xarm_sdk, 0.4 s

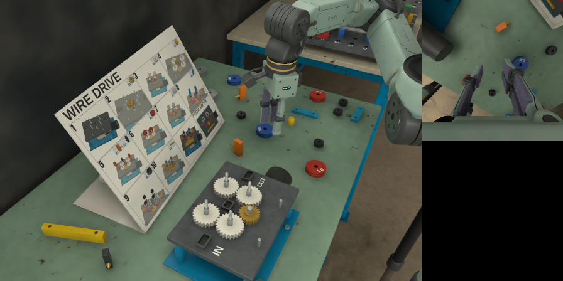R 519 18 926, 0 1 -100, 68 -73 0, 39. Base. Camera 300 706 1467, 38 -66 -65, -87 -49 0
arm.set_servo_cartesian([519.0, 18.1, 925.8, -179.9, -0.4, 42.9])
arm.set_gripper_position(274)
base.move(0.0, 0.0, 0.0)

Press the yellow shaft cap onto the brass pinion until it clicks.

arm.set_servo_cartesian([516.1, -84.2, 893.6, -180.1, 0.2, 43.4])
base.move(-0.1, -0.1, 0.0)
